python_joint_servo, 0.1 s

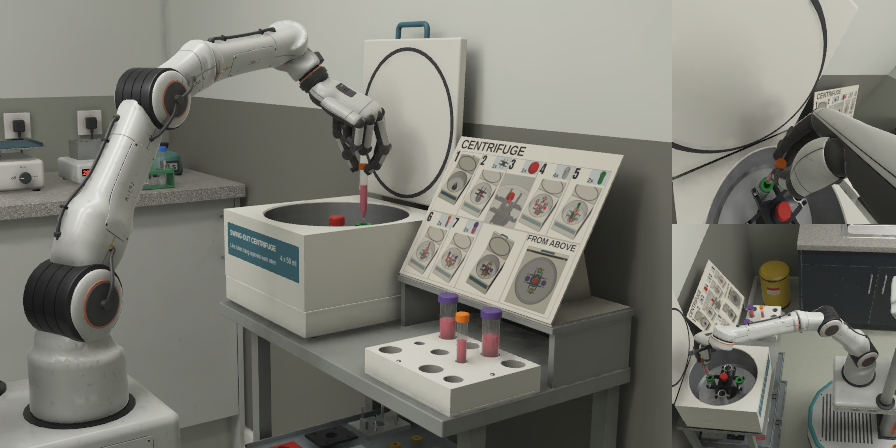R joints -25 27 56 -64 95 59, 746 193 304, 20 14 -97, 56 -83 0, 13, tips 22 50 176, 34 84 178, 9 84 178, -14 61 79, -31 59 72. Torso joints 345. Base. Camera -341 -1316 531, 55 81 -19, 83 -56 0
arm.servo_j([-0.442, 0.469, 0.978, -1.111, 1.652, 1.026])
arm.gripper.move(0.013)
arm.move_thumb(0.022, 0.050, 0.176)
arm.move_index(0.034, 0.084, 0.178)
arm.move_middle(0.009, 0.084, 0.178)
arm.move_ring(-0.014, 0.061, 0.079)
arm.move_little(-0.031, 0.059, 0.072)
torso.move(0.345)
base.move(0.000, 0.000, 0.000)

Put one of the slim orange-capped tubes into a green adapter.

arm.servo_j([-0.446, 0.466, 1.019, -1.114, 1.626, 1.055])
arm.gripper.move(0.000)
arm.move_thumb(0.023, 0.061, 0.173)
arm.move_index(0.033, 0.078, 0.176)
arm.move_middle(0.009, 0.078, 0.175)
arm.move_ring(-0.015, 0.061, 0.080)
arm.move_little(-0.030, 0.059, 0.073)
